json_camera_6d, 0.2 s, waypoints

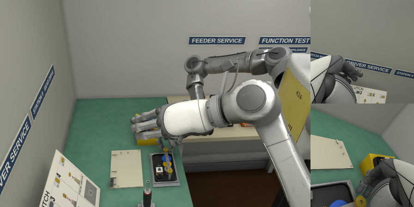R 52 225 1283, -7 81 58, -76 -42 50, 31, tips 15 27 134, 26 74 135, 6 74 135, -11 44 71. L 11 36 625, -35 17 92, 91 -18 38, 104, tips 9 10 133, 25 -112 135, 7 -113 135, -11 -113 131. Camera 1776, 4 -82 -56
{"right": {"position": [0.052, 0.225, 1.283], "rotation": [-0.648, 0.407, -0.643, -0.758, -0.419, 0.499], "gripper": 0.031, "thumb": [0.015, 0.027, 0.134], "index": [0.026, 0.074, 0.135], "middle": [0.006, 0.074, 0.135], "ring": [-0.011, 0.044, 0.071]}, "left": {"position": [0.011, 0.036, 0.625], "rotation": [-0.227, -0.970, 0.088, 0.909, -0.178, 0.378], "gripper": 0.104, "thumb": [0.009, 0.010, 0.133], "index": [0.025, -0.112, 0.135], "middle": [0.007, -0.113, 0.135], "ring": [-0.011, -0.113, 0.131]}}

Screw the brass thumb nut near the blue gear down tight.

{"right": {"position": [0.052, 0.223, 1.282], "rotation": [-0.476, 0.481, -0.736, -0.877, -0.326, 0.355], "gripper": 0.030, "thumb": [0.015, 0.027, 0.134], "index": [0.025, 0.074, 0.135], "middle": [0.007, 0.075, 0.135], "ring": [-0.011, 0.044, 0.071]}, "left": {"position": [0.010, 0.036, 0.625], "rotation": [-0.226, -0.970, 0.088, 0.908, -0.177, 0.379], "gripper": 0.104, "thumb": [0.009, 0.010, 0.133], "index": [0.025, -0.112, 0.135], "middle": [0.007, -0.113, 0.135], "ring": [-0.011, -0.113, 0.131]}}
